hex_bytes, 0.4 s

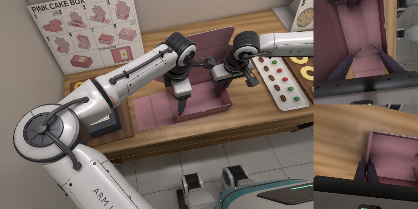R 225 601 322, 2 100 1, -98 2 -22, 7. L 40 541 265, 3 100 1, 19 0 -98, 93. Base. Camera 627, -7 91 40, 100 8 0

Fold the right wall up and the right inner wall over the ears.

7F97FF803800800800F22800800800800800800463800800800
